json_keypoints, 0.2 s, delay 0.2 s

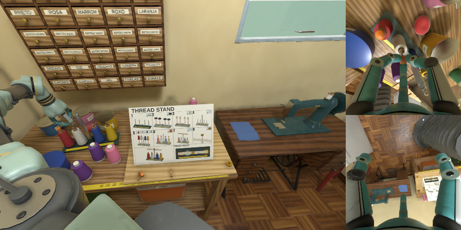R 337 -336 1405, 0 0 -100, 0 100 0, 142, tips 0 -82 147, 71 41 147, -71 41 147. L 239 805 1021, 17 1 -99, 80 58 14, 11, tips 0 13 145, 11 -7 145, -13 -7 145. Base. Camera 94 50 1537, 63 43 -65, 57 -82 0
{"right": {"points": [337.0, -336.1, 1525.0, 336.5, -417.3, 1405.1, 336.6, -255.2, 1404.9], "thumb": [0.0, -81.8, 146.7], "index": [70.7, 40.8, 146.7], "middle": [-70.7, 40.8, 146.7]}, "left": {"points": [218.9, 803.7, 1139.4, 251.7, 813.9, 1023.4, 226.4, 795.8, 1018.9], "thumb": [0.0, 12.9, 145.0], "index": [11.2, -6.9, 145.3], "middle": [-13.2, -7.3, 145.3]}, "base": [0.0, 0.0, 0.000]}

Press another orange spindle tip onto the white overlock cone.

{"right": {"points": [336.9, -336.3, 1524.9, 336.4, -417.5, 1405.1, 336.5, -255.4, 1404.8], "middle": [-70.7, 40.8, 146.8]}, "left": {"points": [218.8, 802.9, 1128.4, 247.2, 810.3, 1011.6, 231.1, 798.8, 1008.7], "thumb": [0.0, -4.8, 134.3], "index": [-12.7, 5.2, 128.3], "middle": [10.7, 6.6, 128.3]}}
